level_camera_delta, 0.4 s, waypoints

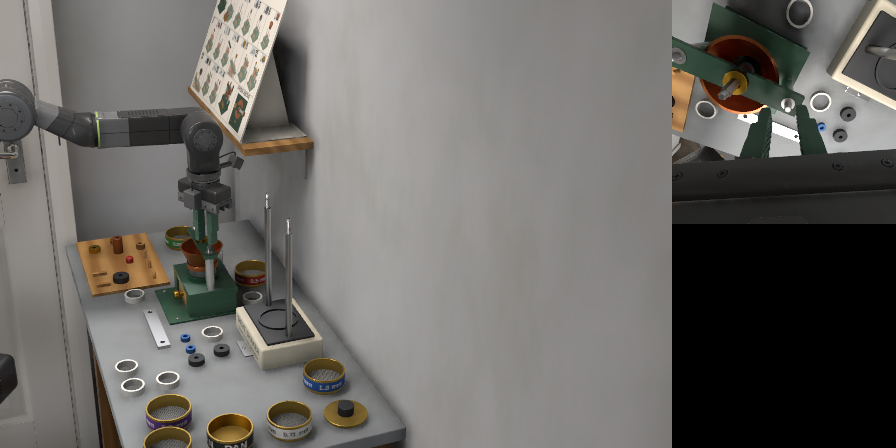R -253 801 1677, 0 100 0, 79 0 -61, 24. Base. Camera 989, 1 42 91, 100 -2 0

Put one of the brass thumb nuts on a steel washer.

R441488550505483497500 B500500500
